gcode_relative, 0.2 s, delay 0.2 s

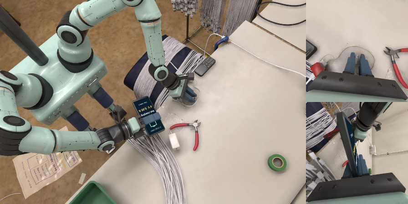R 406 155 107, 26 90 -34, 27 27 93, 13. L 432 344 19, 55 28 -78, 45 -89 0, 17. Camera 690 -8 986, -35 21 -91, 71 69 -12

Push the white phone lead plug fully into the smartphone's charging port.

T1 G91 G1 X0.0 Y0.0 Z0.0 A0.0 B0.0 C0.0 S0.0
